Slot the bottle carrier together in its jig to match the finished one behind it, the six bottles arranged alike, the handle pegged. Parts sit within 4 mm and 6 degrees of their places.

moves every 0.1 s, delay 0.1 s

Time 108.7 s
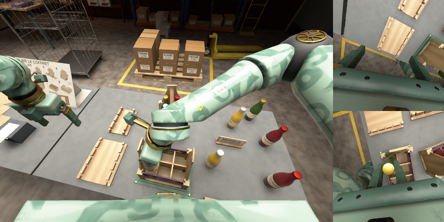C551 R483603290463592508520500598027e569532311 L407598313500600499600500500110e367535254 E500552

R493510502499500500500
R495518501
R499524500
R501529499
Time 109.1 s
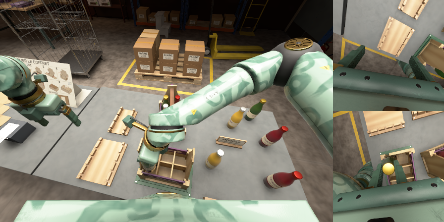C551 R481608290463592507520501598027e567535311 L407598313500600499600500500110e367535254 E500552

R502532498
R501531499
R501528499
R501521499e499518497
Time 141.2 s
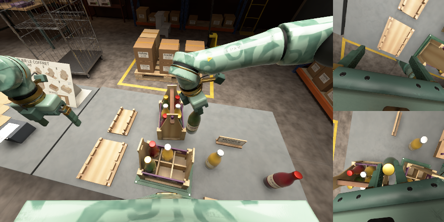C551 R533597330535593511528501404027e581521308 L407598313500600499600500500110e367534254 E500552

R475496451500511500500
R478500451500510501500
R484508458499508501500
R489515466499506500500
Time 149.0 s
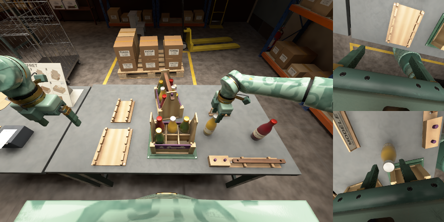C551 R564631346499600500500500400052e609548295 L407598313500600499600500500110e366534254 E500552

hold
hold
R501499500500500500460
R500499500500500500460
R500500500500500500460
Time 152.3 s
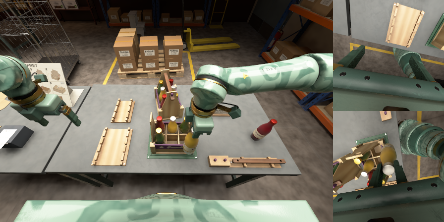C551 R524600308500600500500500400027e596536304 L407598313500600499600500500110e367534254 E500552

R469502533
R480506526
R489508516501501500500
R496505508
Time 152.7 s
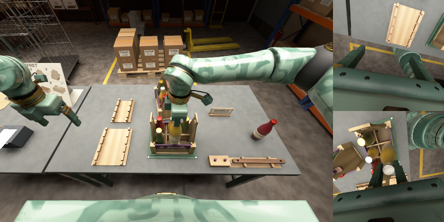C551 R510602320499600499500499400027e582537309 L407598313500600499600500500110e367534254 E500552

hold
hold
hold
R500508499500499500500
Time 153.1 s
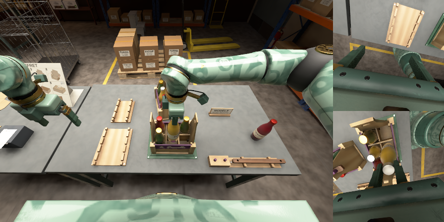C551 R509603322499600500499500400027e580537309 L407598313500600499600500500110e366534254 E500552

R500518500
R500529500
R500534500500500501500
R500538499
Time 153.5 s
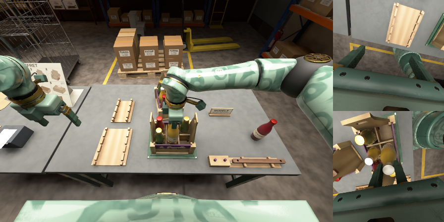C551 R509613322499600500500500400027e580542309 L407598313500600499600500500110e367534254 E500552

R501536499
R501528499
R500519499
R500508499
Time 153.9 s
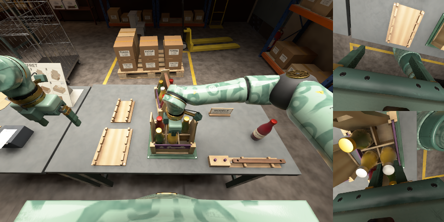C551 R509628322499600500499500400027e578551308 L407598313500600499600500500110e367534254 E500552

R500501499
hold
hold
R501501499500500500514
hold
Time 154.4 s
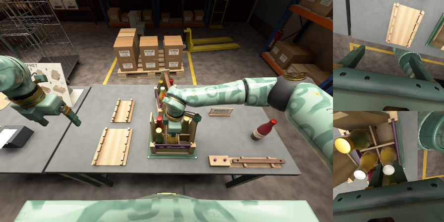C551 R509629322498600500499500400027e578553308 L407598313500600499600500500110e367534254 E500552

hold
R500500500
hold
hold
R502491498500500500511
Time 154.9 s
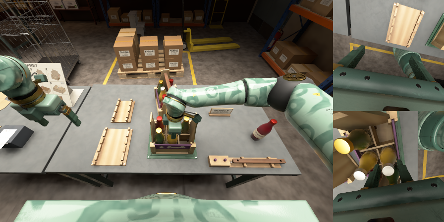C551 R509629322498600500499500400041e578553308 L407598313500600499600500500110e367534254 E500552

R505482496
R513477489
R523477482
R535481475
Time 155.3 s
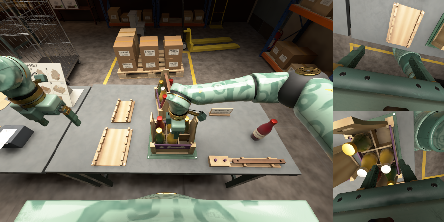C551 R513622319498600500499500400052e582549308 L407598313500600499600500500110e367534254 E500552

R543487473
R547494474
R550498477499500499500
R553500483
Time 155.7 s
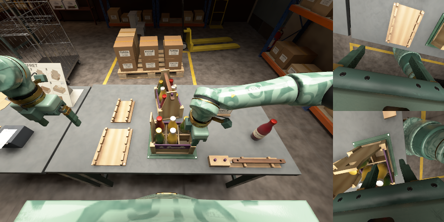C551 R531617309498600501499501400052e599544302 L407598313500600499600500500110e366534254 E500552

R554501489
R555502497
R555503505
R554502512
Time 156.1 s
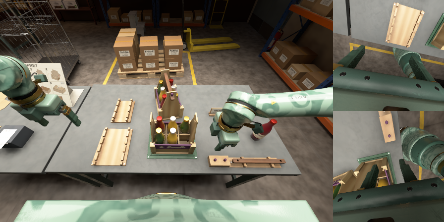C551 R554618306499600501500501400052e619541288 L407598313500600499600500500110e366534254 E500552

R552502517
R550502521
R550502524
R549501526
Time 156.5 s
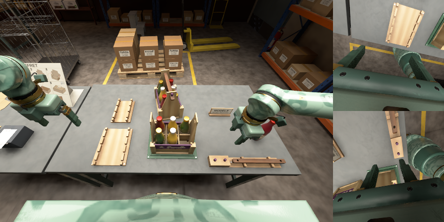C551 R573619313499600501500500400052e630539274 L407598313500600499600500500110e366534254 E500552

R548501526
R548501526
R548502525
R549502524
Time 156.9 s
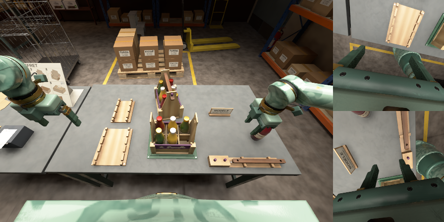C551 R596620326499600500500500400052e633539268 L407598313500600499600500500110e366534254 E500552

R550502522
R551503519
R550504517
R547505514
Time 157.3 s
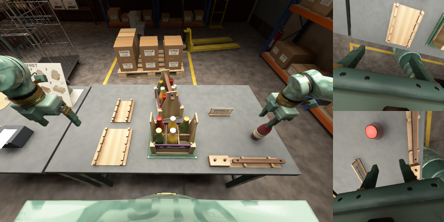C551 R618621335499600500499500400052e633539268 L407598313500600499600500500110e366534254 E500552

R541507510
R530509506
R517509504
R507506501
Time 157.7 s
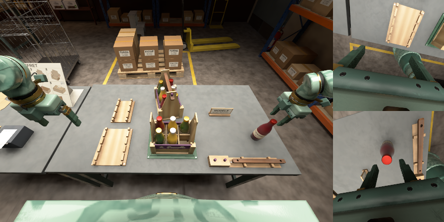C551 R632624338499600500499500400052e631541271 L407598313500600499600500500110e366534254 E500552

hold
hold
hold
R500508500
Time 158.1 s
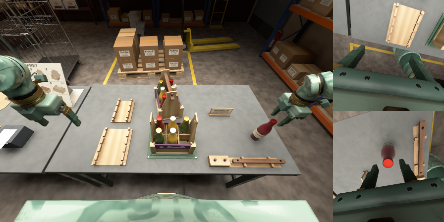C551 R634625339500600501499501400052e631542271 L407598313500600499600500500110e366534254 E500552

R500515501
R500517501
R500515500
R500509499
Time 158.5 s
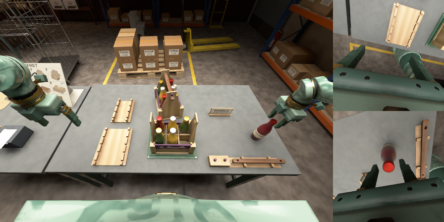C551 R634631339499600501499501400052e630545273 L407598313500600499600500500110e366534254 E500552

hold
hold
R500499500500500500460
R500499500500500500460
R500500500500500500460
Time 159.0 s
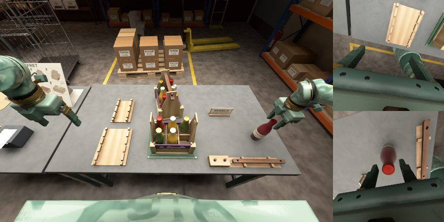C551 R634633339500600501499501400043e629546273 L407598313500600499600500500110e366534254 E500552

R500500500500500500490
R500500499501500500490
R500500499501500500490
R500500500500500500500
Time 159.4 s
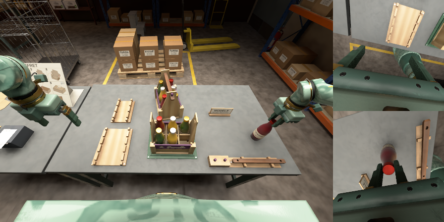C551 R634633339500600501499501400027e629546273 L407598313500600499600500500110e366534254 E500552

hold
hold
hold
hold
R500491499
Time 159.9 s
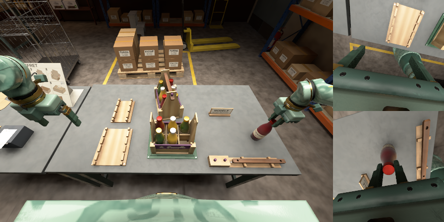C551 R634633339500600501499501400027e629546273 L407598313500600499600500500110e366534254 E500552

R499480499
R496466498
R490457494
R481454488
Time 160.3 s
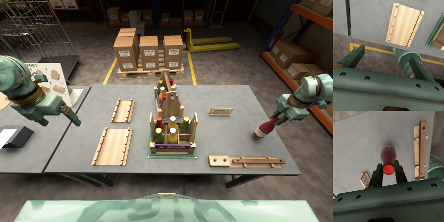C551 R633626338500600500500500400027e631542271 L407598313500600499600500500110e366534254 E500552

R473457483
R464464478e510486478
R458473476e508490480
R453482474e505495487
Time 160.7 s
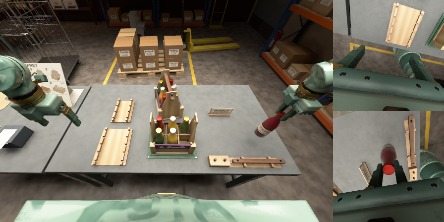C551 R623608332501600501500501400027e635535262 L407598313500600499600500500110e366534254 E500552

R451487474
R449491475
R448494476
R447495477
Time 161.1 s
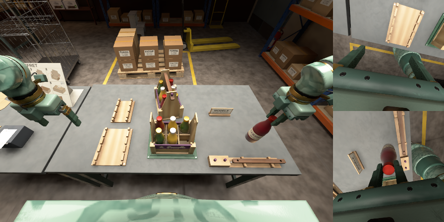C551 R603603321501600501499501400027e637534257 L407598313500600499600500500110e366534254 E500552

R447496479
R446497481
R446497483
R445496485e480496537
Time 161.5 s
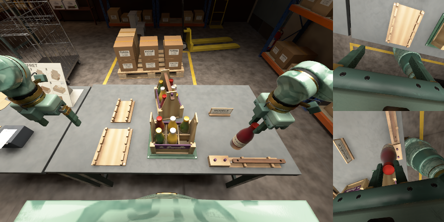C551 R581602312500600501499501400027e635534264 L407598313500600499600500500110e366534254 E500552

R444496486e475496541
R444496489e470499543
R443497491e466499544
R444497493
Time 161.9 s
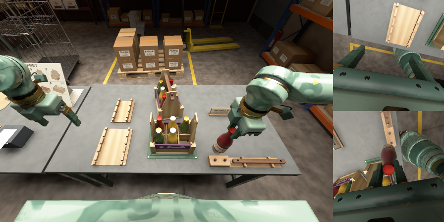C551 R558601307500600501499501400027e625533281 L407598313500600499600500500110e366534254 E500552

R443496496
R445495503
R449495509
R460495518
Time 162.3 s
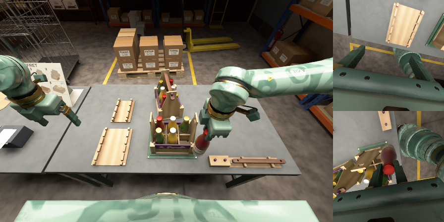C551 R535600305500600500500500400027e606533298 L407598313500600499600500500110e367534254 E500552

R473496525
R488499532
R499504534
R504509525
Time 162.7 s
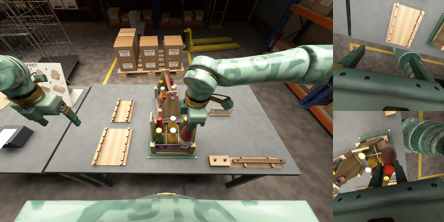C551 R523599313500600500500500400027e595533304 L407598313500600499600500500110e367534254 E500552

R504512514
R502508505
R501501501
hold
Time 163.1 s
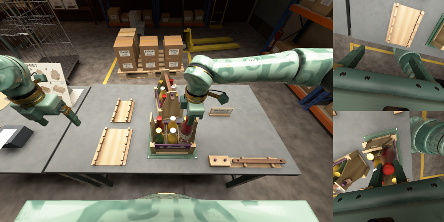C551 R524603322499600500500500400027e594535305 L407598313500600499600500500110e366534254 E500552

hold
R503504499
R505510499500500499500
R504518499
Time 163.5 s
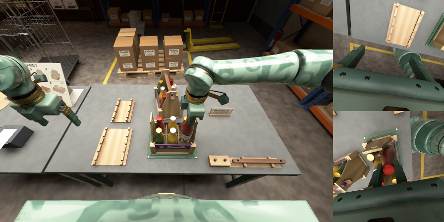C551 R525605322499600500500500400027e595535304 L407598313500600499600500500110e367534254 E500552

R502525500
R501530499
R500531499
R500530499
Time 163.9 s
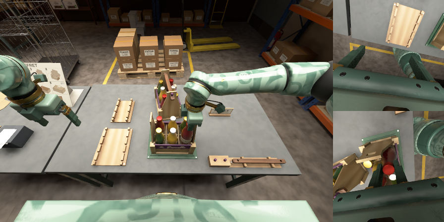C551 R526616322500600500499500400027e594541304 L407598313500600499600500500110e366534254 E500552

R500527499
R500521499
R500513499
R500506499
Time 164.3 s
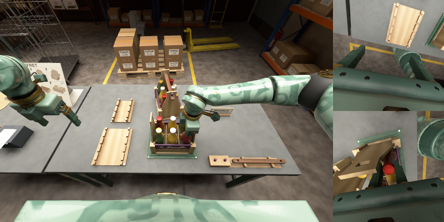C551 R525628322500600500499500400027e592548304 L407598313500600499600500500110e366534254 E500552

hold
hold
R501501500500500500514
hold
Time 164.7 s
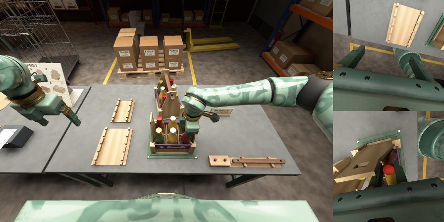C551 R525628323500600500499500400027e592549304 L407598313500600499600500500110e367534254 E500552

hold
hold
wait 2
R500491500
R500481500
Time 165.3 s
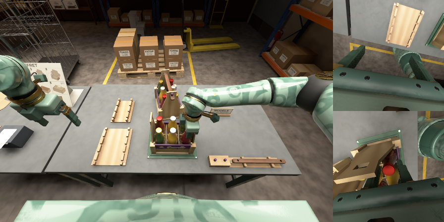C551 R526629322500600500499500400041e592549304 L407598313500600499600500500110e367534254 E500552

R502469500
R506462499
R512459500
R519462501
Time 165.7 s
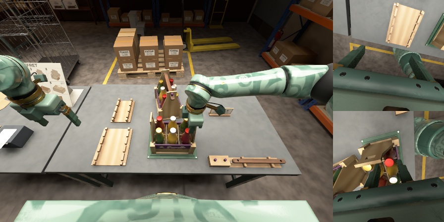C551 R527615323500600500500500400041e595542304 L407598313500600499600500500110e367534254 E500552

R527473501
R534487501
R542502500
R547512500
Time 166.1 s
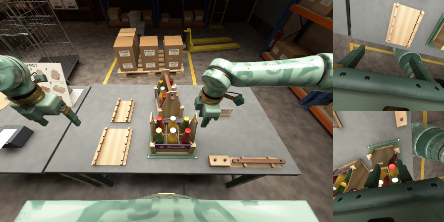C551 R540606323500600501500501400041e605535299 L407598313500600499600500500110e367534254 E500552

R549519498
R549521496
R548522493
R548522491
